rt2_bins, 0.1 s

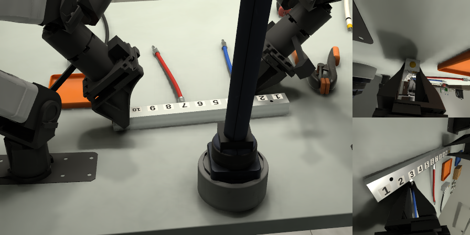R 224 -49 20, -7 70 -71, -9 70 71, 10. L 166 165 18, 8 -62 -78, 99 11 1, 30. Camera -638 103 578, 82 -3 -58, -4 -100 -1

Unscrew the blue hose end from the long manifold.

0 128 128 128 135 129 128 254 128 128 128 128 128 128 187
